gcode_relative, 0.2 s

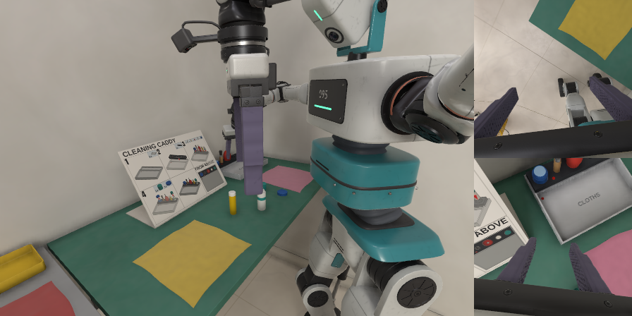R 356 -459 149, 11 -42 -90, -97 -24 0, 60. L 374 231 346, 0 0 -100, 0 -100 0, 128. Base. Camera 412 580 480, -6 -95 -32, -100 8 -5

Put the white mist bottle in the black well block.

T1 G91 G1 X-15.3 Y46.8 Z-0.5 A-0.7 B-0.2 C-4.7 S59.5
